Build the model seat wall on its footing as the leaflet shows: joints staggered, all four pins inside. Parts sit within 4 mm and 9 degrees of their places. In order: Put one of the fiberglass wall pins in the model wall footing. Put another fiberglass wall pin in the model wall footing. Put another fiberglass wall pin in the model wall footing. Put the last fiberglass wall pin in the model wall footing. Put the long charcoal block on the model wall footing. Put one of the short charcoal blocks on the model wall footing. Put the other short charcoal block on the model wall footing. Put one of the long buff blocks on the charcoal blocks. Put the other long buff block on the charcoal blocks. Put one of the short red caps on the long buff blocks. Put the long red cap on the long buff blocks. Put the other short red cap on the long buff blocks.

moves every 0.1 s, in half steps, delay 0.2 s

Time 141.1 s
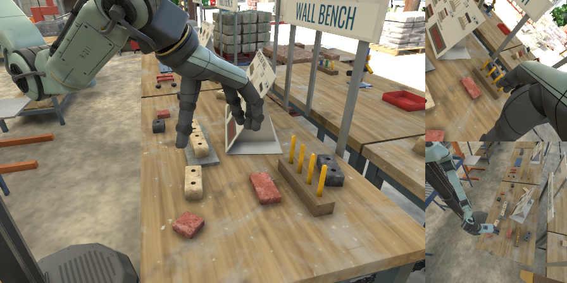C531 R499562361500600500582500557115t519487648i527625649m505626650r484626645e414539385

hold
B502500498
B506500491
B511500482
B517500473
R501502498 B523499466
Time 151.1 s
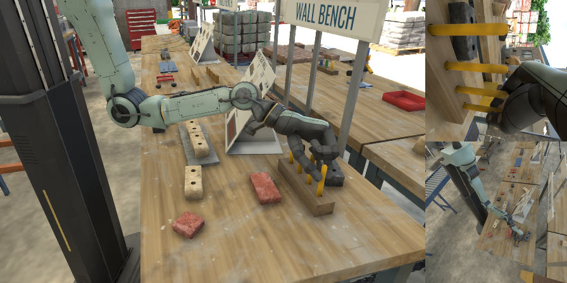C531 R562602380523562425597492523000t519542649i522568650m508552584r487549574e437578432

R488432507
R469434525500496500500
R447444541500494500500
R431454555500496500500
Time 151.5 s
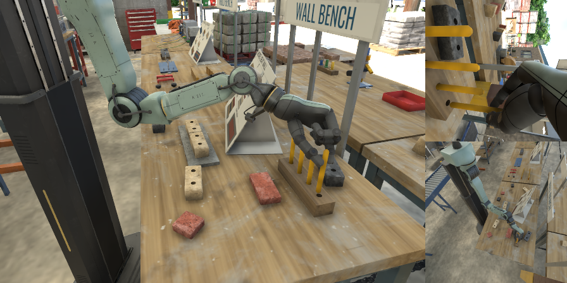C531 R561590381523562425597492523000t519542649i522568650m508552583r487550574e438577431

R423460563500498500500
R424466569501506498500
R426474573500516500500
R433484573500524500500
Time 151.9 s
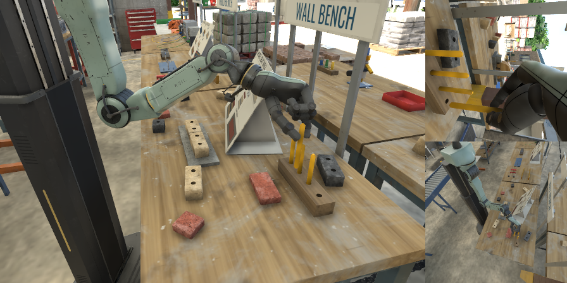C531 R547579392527562426596491527000t519542649i522568650m508552583r487550574e426579435

R439488572500526500500
R440494573500526500500
R439498575500522500500
R435502577500520500500
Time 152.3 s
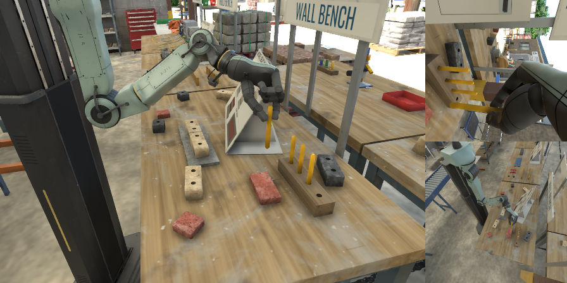C531 R531575408516562423599490513000t519542649i522568650m508552583r487550574e417579435

R432506575500516500500t502505499m500500499r500500499
R429512572502510501500
R426518566
R424526554499496502500
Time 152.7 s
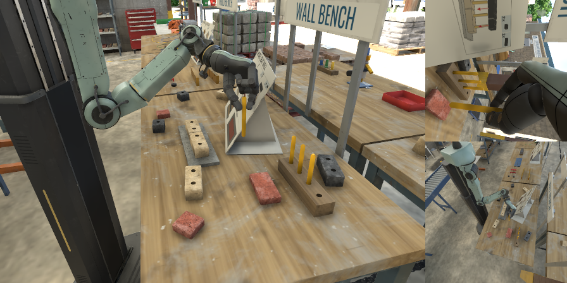C531 R517575424506562421599489499000t519542649i522568650m508552583r487550574e414579433

R423532544500486500500
R425536536502480501500
R426538527502476501500
R435536521500476500500
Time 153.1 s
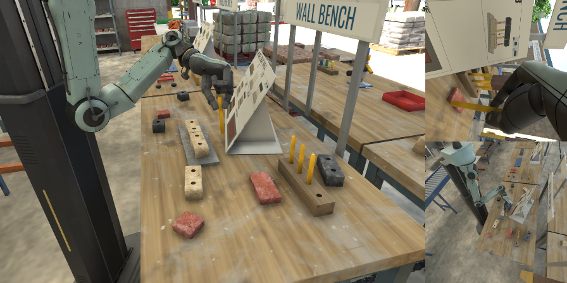C531 R501580437510562422599489503000t520542649i522568650m508552583r487550573e407578424

R448532515500480500500
R466524511501486503500
R484512506
R495504504502498501500
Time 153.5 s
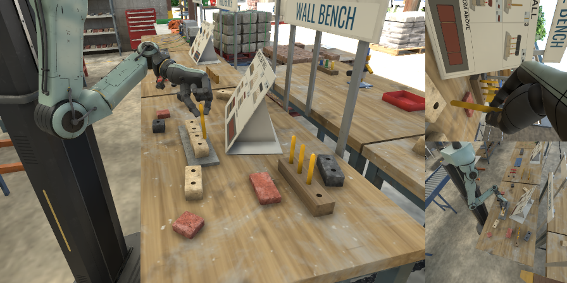C531 R487587442523561425597488520000t520542649i522568650m508552583r487550573e401573405

hold
hold
R498504499
R496508499
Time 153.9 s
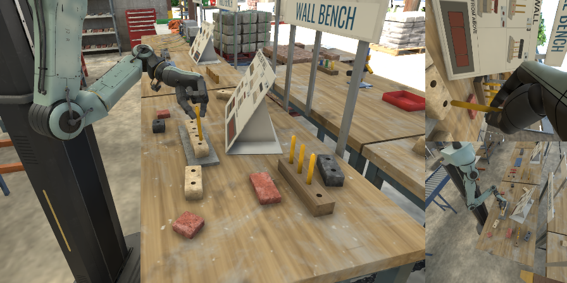C531 R485589443525562426597489524000t520542649i522568650m508552583r487550573e401572402

R496510499
R496510499
R497514501
R500518500
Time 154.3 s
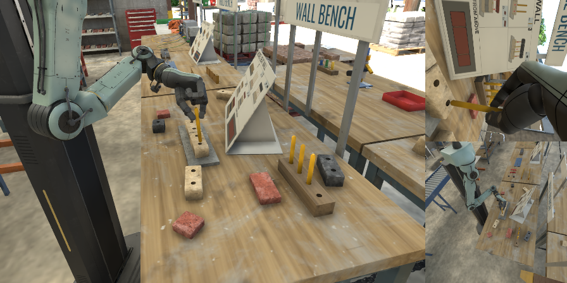C531 R484590443525562426597489523000t520542649i522568650m508552583r487550573e401572401

R500514500
hold
hold
hold
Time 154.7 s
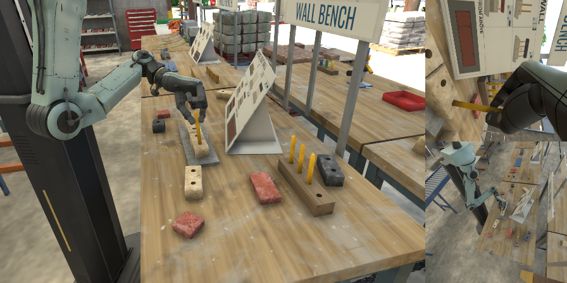C531 R484593443525562426597489523000t520542649i522568650m508552583r487550573e401571400

R502514501498500503500
R505530503497500505500
R508534503497500505500
R506530502498500506500
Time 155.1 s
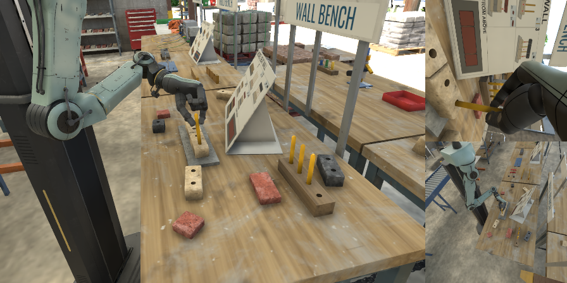C531 R484596443524562425597491524000t520542649i522568650m508552583r487550573e401571401

R503518502
hold
R500500500500500500500
hold
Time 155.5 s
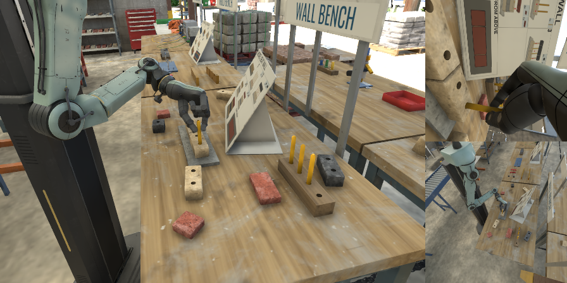C531 R485601443522561424597494523000t520542649i522568650m508552583r487550573e400572403

Rt500504499i501496499
Rt500501500i500499500
R500502500t500499500i500501500
hold
Rt500499500i500501500
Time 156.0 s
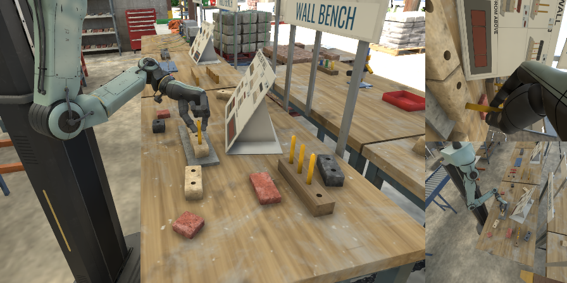C531 R485601443522561424597494523001t520541649i522569651m508552583r487550573e400572403

hold
R500496500
R498480499t500496500i499504500
R500458500t500493500i499509500m500500503r500499503
R506438499500502500500t500493500i499509500r500499505
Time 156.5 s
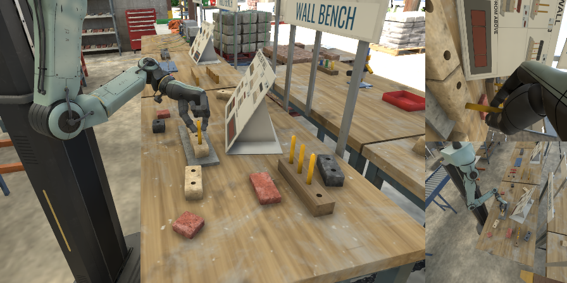C531 R485600443522561424597494523002t520540649i522570651m508552583r487550573e400572403

R517430497498506499500
R541440489498516499500m500500503r500500503
R561454481497522501500
R576466474496524499500m499500503
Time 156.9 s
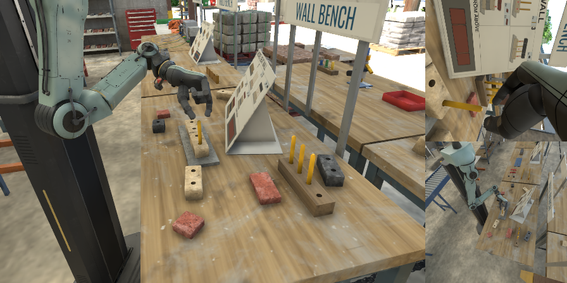C531 R488587442520561423598494520014t520532649i521579651m508552586r487548578e401573407

R583474467497524498500r500500501
R584480456497518498500
R583484443
R578490432494498498500
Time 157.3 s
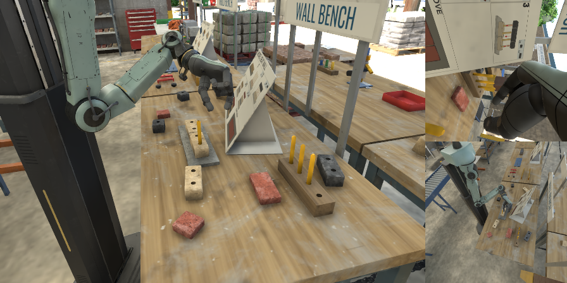C531 R504580436505560420600494502015t520532649i521580651m508552589r487549580e408578426

R573498429492490497500
R568506425492482497500
R565514423488474497500
R564520428489470495500
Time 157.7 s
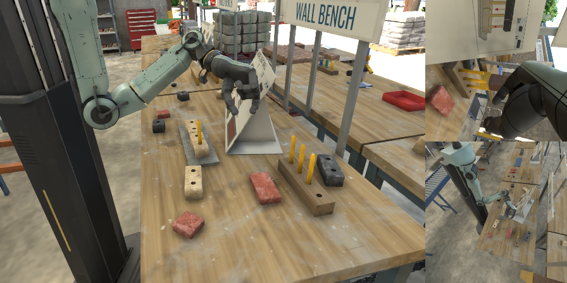C531 R520578420507557418600494504015t520532649i521580651m508552589r487549580e414579433

R568524433493470495500
R573522439499472497500
R581520446507474500500
R584518451513476502500
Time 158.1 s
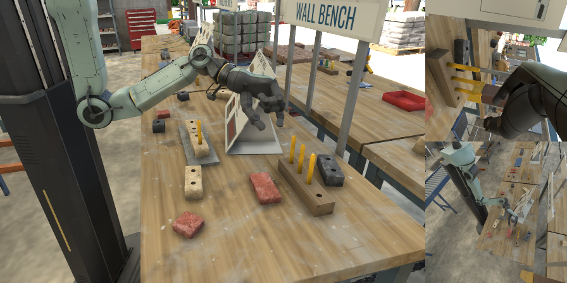C531 R536582405524552418597494524015t520532649i521580651m508552589r487549580e412579435

R581516456515478503500
R565514465512482503500
R543516476508488503500
R521516490504494501500
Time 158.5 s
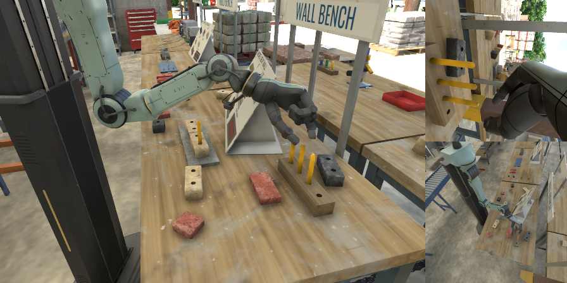C531 R554585394535559427592493539015t520532649i521580651m508552589r487549580e425579435

R508508498
R502502501501498498500
hold
hold
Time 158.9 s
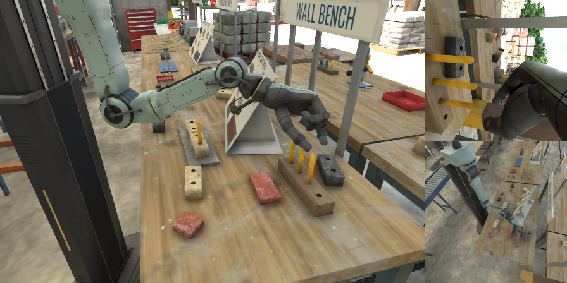C531 R558588392538561430590493542015t520532649i521580651m508552589r487549580e431579433

R502520501
R501538503502500501500t500501500i500499500
R499548502
R500550500t500503500i500496500
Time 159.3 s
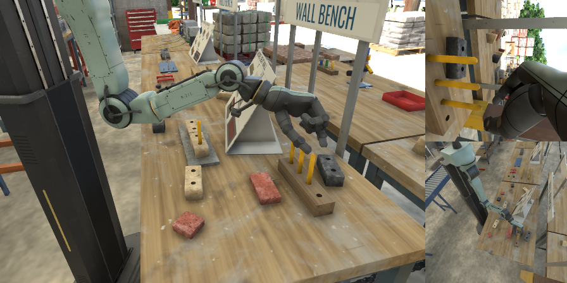C531 R558591392538561431590492543015t520532649i521580651m508552589r487549580e430579433

R500548500t499506500i500493500
R499538502i500493500
R499522502t500506500i501493500
Rt500506500i501493500
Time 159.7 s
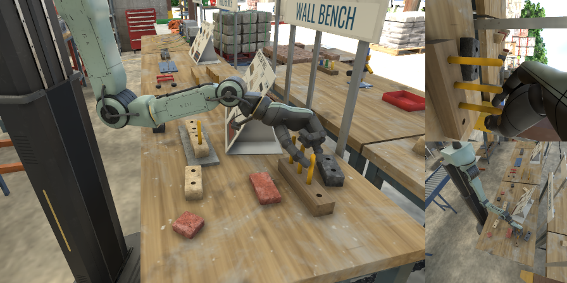C531 R559601392538562431590492542008t519537649i521575651m508552589r487549580e428579434

Rt500506500i501493500
Rt500501499
Rt501504498i501494497m500500499r500500498
Rt501505498m501500497r500500497
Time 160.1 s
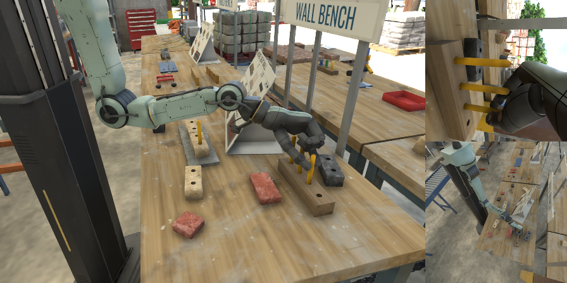C531 R558603392538562431590492543000t519541650i522569652m507552589r487549580e427579434

Ri500497498m501500496r500500496
Rt500505499m500500496r500500497
Rm500500497r500501497
hold
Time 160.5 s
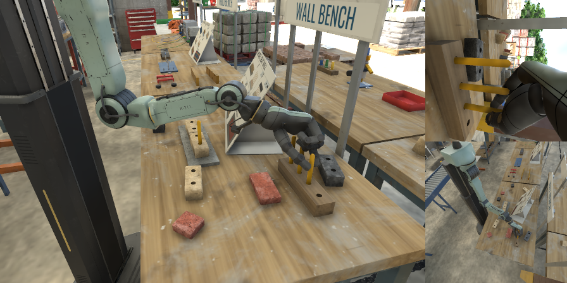C531 R558603392538562431590492543000t520541649i522568650m508552586r487549576e427579434

R500496500
R500480500
R500462500
R499444502
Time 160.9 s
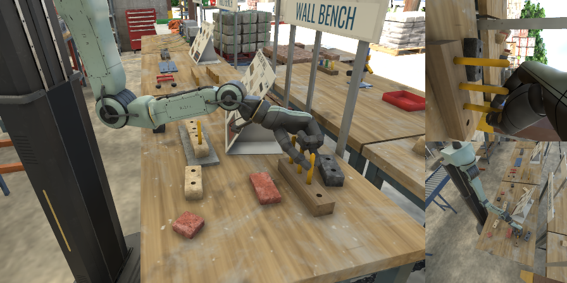C531 R558602392538562431590492543000t519541649i522568650m508552583r487550574e428579434

R493434507500502500500
R476436520500510500500
R461444536500520500500
R443452551500528500500
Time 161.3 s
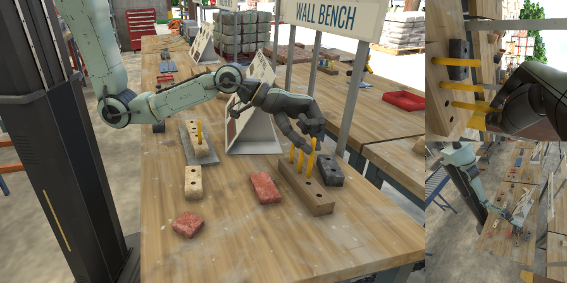C531 R557589393537562431591492541000t519541649i522568650m508552583r487550574e429579434

R433456558500532500500
R428462560498532499500
R424470557498530499500
R420480557500522500500
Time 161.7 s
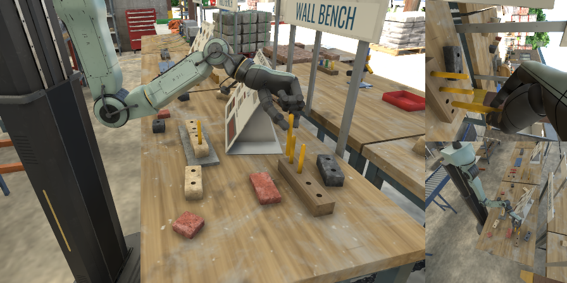C531 R544579405523562425597491522000t519541649i522568650m508552583r487550574e425579436

R416488559500516500500
R420490564500514500500
R425492570499514502500
R429498572499512502500
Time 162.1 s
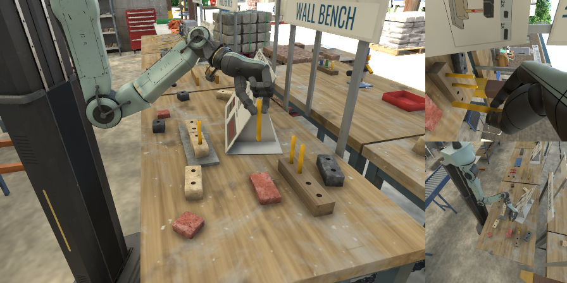C531 R526575418512561422599490507000t519541649i522568650m508552583r487550574e417579435

R430502571
R431510565502496501500
R433518558502488501500
R435526552501482503500
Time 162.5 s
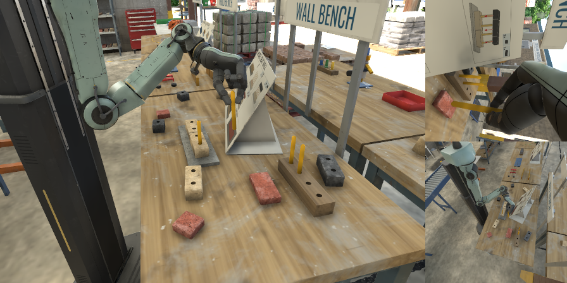C531 R510574433509561421599489502000t519541649i522568650m508552583r487550574e413579432

R437534549501476503500
R438536547500472500500
R439534546500472500500
R442534543501474503500
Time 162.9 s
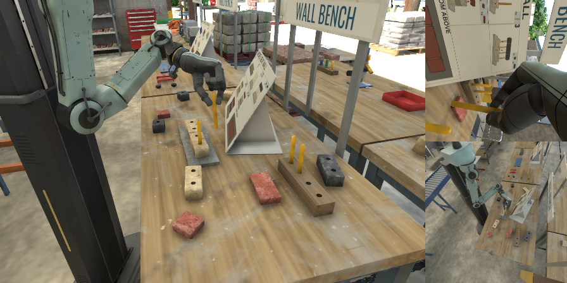C531 R496580445521561424598489518000t519541649i522568650m508552583r487550574e406577420

R446532540501474503500
R453528536502478501500
R465522527502484501500
R480514515501490503500
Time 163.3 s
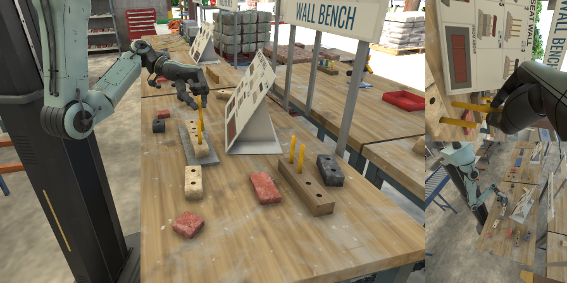C531 R485586454536561429592489537000t519541649i522568650m508552583r487550574e406574405

hold
R499502502
hold
hold
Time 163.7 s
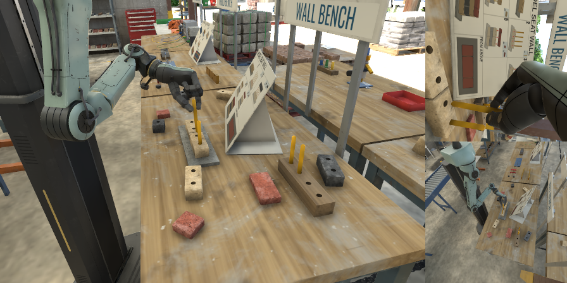C531 R481589457540562432590489543000t519541649i522568650m508552583r487550574e409572400

R497508501
R496516499
R496520499
R497522501
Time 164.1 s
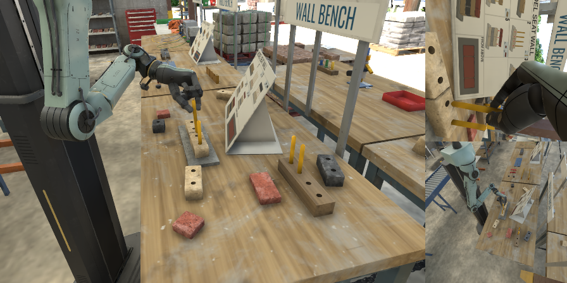C531 R481590457540562432590490543000t519541649i522568650m508552583r487550574e409572400

R500516500
R500508500
hold
hold
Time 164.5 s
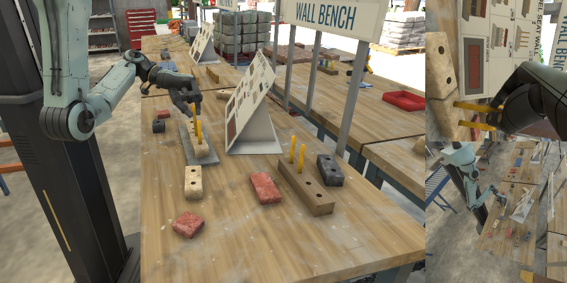C531 R480594457540562432590490543000t519541649i522568650m508552583r487550574e409572399

R503514499499500502500
R506530502498500503500
R505534503498500503500
R503528502498500503500
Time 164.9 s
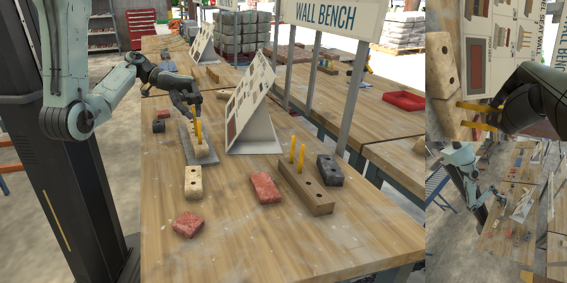C531 R481596457539562431590491543000t519541649i522568650m508552583r487550574e409572399

R503518499
hold
hold
hold
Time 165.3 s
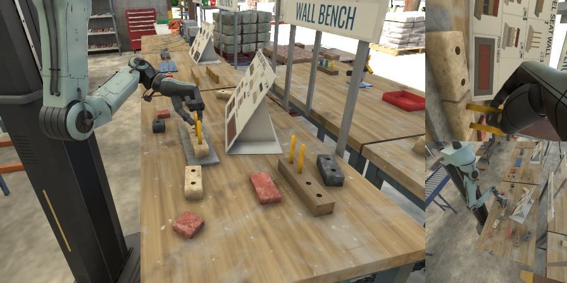C531 R481601458538561430590493543000t519541649i522568650m508552583r487550574e408572400

Rt500502499i500498499
R499502502t501500500i500499500
Rt500499500i500501500
hold
Rt500499500i500501500
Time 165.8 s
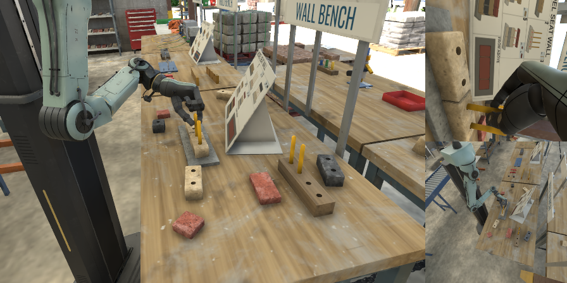C531 R481601458538561431590493543001t519541649i521569651m508552583r487550574e408572400

R502496501t500501500i500499500
R500480500t500497500i499503500
R501460498t500494500i499508500m500500502r500500502
R505440496498502499500t500492500i499510500m500500503r500499504
R513430492496504499500t500495500r500499504
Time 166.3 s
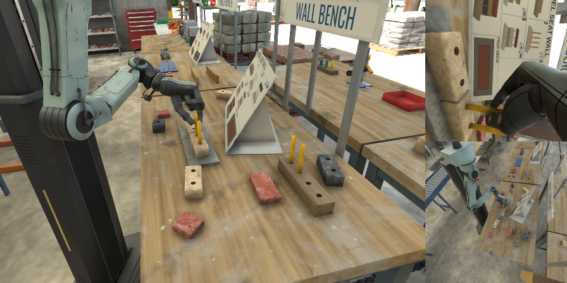C531 R481600458538561431590493543003t519539649i521570651m508552583r487550574e409572400

R532444481491512496500m500500503r500499503
R552464470485518494500r500500502
R567472466485522494500m500500503
R576470467486522493500
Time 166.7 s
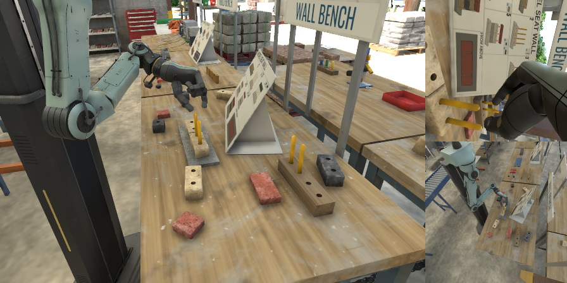C531 R485586455535559427592493539014t519532649i520579650m508552587r487548578e407574405

R581464466487520494500
R586456467491518496500
R582458459497510498500
R572466448503500499500
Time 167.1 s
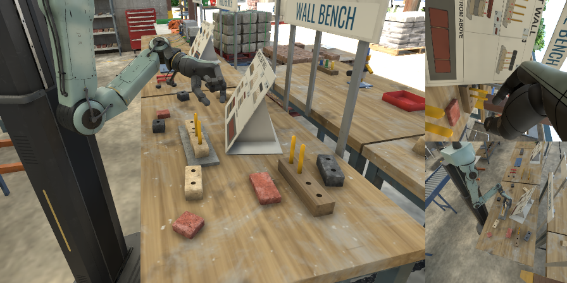C531 R500579447524550417597493524015t519532649i520580651m508552590r487549579e408578421

R560476441506492499500
R544486443507486500500
R535492446509482501500
R532496447511480502500
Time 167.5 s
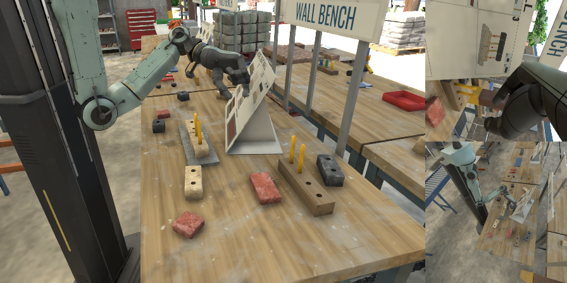C531 R516572436521551416598494521015t519532649i520580651m508552590r487549579e412579430

R536502447509482501500
R541506448509484501500
R545510448509484501500
R555518448507486500500
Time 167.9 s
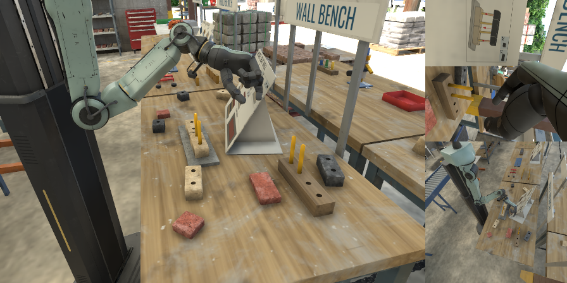C531 R524571425531557424594494533015t519532649i520580651m508552590r487549579e408579432

R566530450507490500500
R573542458504494501500
R573548465
R571550471
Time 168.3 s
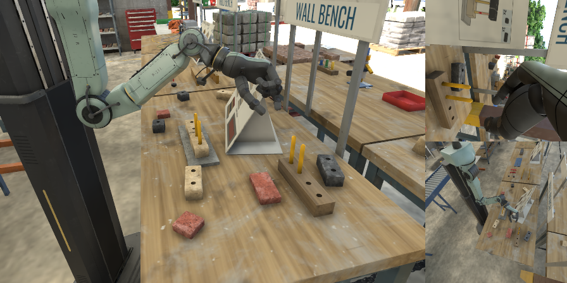C531 R536575413537562430591493541015t519532649i520580651m508552590r487549579e413579435

R564546474499498497500
R550536481
R532526488
R516514494
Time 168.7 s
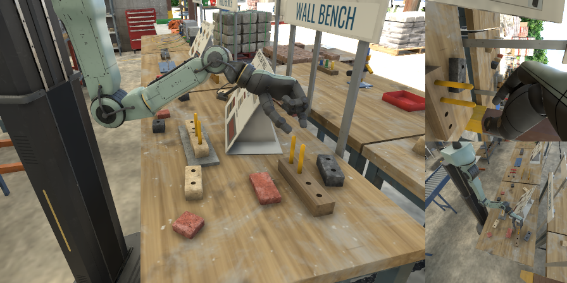C531 R551584406538561431590493542015t519532649i520580651m508552590r487549579e424579435

hold
hold
R499502502
R501506503
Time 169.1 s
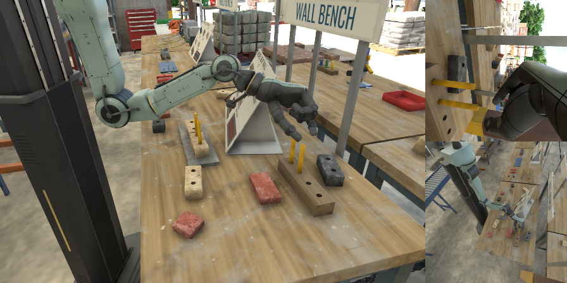C531 R556588404538561431590492543015t519532649i520580651m508552590r487549579e427579435

R501520503
R499536502t500501500i500499500
R497548501
R497552501t500503500i500496500
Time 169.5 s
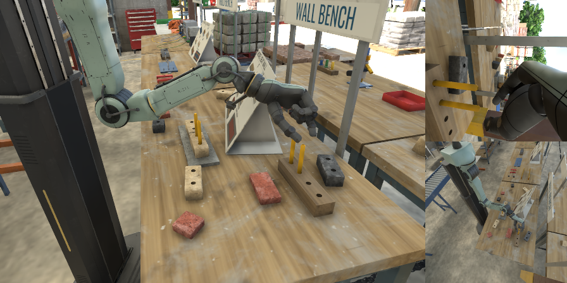C531 R556590405538561431590492543015t519532649i520580651m508552590r487549579e426579435

R500546500t500506500i500493500
R502534501i501493500
R500518500502500501500t500505500i501493500
Rt500505500i501493500
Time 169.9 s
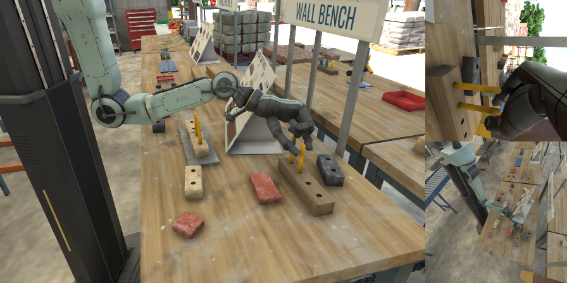C531 R556600405538561431590492543010t519535649i521576651m508552590r487549579e423579435

R500500500t500505500i501493500
Rt500505500i501494500
Rt501504499i501495498m500500499
Rt501504498i501494497m500500497r500500497
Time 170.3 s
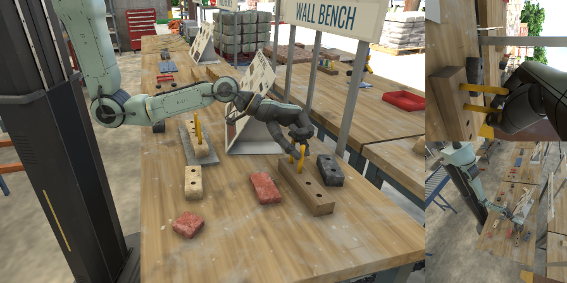C531 R556602405538562431590492543001t519541649i522569651m508552590r487549579e423579435

Rm500499496
Ri500496498m500500496r500500496
Rm500500497
Rm500501497r500501497
